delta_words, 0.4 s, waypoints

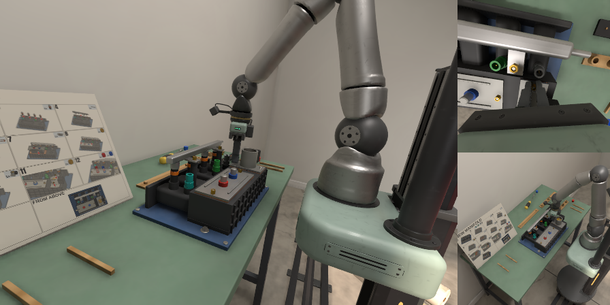R 46 204 703, 0 100 0, 14 0 99, 9. Base. Camera 311, 3 26 97, 99 -12 0

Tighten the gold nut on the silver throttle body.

R right 1 down 1 away 2 cw 46 open 10
